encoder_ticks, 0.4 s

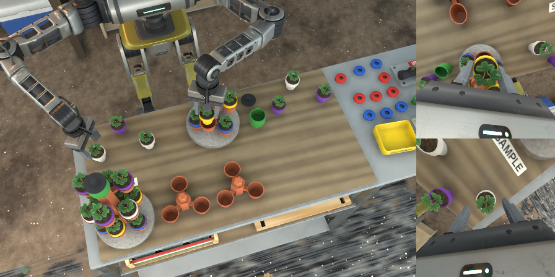R joints 105 66 -109 100 -81 77 -28, 450 -323 110, 7 12 -99, 87 -50 0, 72. L joints 100 26 -85 89 -86 92 33, 489 77 206, 12 -7 -99, -50 -87 0, 53. Torso joints 362. Base. Camera 1114 -66 1325, -43 10 -90, 27 96 -3
3247,2801,806,3191,1124,2920,1732,72,3182,2349,1079,3061,1073,3100,2427,53,362,0,0,2048

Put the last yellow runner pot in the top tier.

3246,2801,806,3192,1123,2920,1733,72,3168,2354,1072,3068,1062,3088,2426,48,362,0,0,2048
